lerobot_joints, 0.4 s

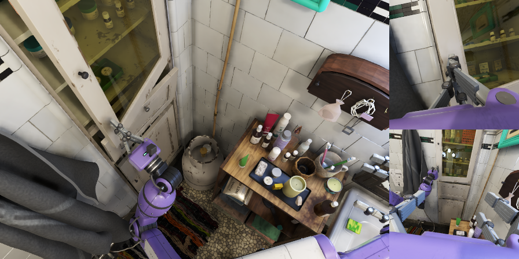R joints 37 78 80 120 -53 85 18, 322 -297 528, 64 76 -12, 75 -65 -11, 128. L joints 69 41 6 128 -32 -81 -153, 625 372 474, 72 60 34, 64 -77 0, 0. Torso joints 409. Camera 194 178 1224, 45 -7 -89, -15 -99 0
{"right_j1.pos": 37.1, "right_j2.pos": 78.2, "right_j3.pos": 80.0, "right_j4.pos": 119.9, "right_j5.pos": -53.0, "right_j6.pos": 85.1, "right_j7.pos": 17.7, "right_grip.pos": 100, "left_j1.pos": 68.8, "left_j2.pos": 40.7, "left_j3.pos": 5.9, "left_j4.pos": 127.6, "left_j5.pos": -32.4, "left_j6.pos": -80.8, "left_j7.pos": -153.0, "left_grip.pos": 0, "t1.pos": 408.8}

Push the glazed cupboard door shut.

{"right_j1.pos": 37.1, "right_j2.pos": 78.2, "right_j3.pos": 80.0, "right_j4.pos": 119.9, "right_j5.pos": -53.0, "right_j6.pos": 85.1, "right_j7.pos": 17.7, "right_grip.pos": 100, "left_j1.pos": 66.9, "left_j2.pos": 44.1, "left_j3.pos": 10.5, "left_j4.pos": 119.3, "left_j5.pos": -28.0, "left_j6.pos": -72.0, "left_j7.pos": -149.2, "left_grip.pos": 0, "t1.pos": 408.8}
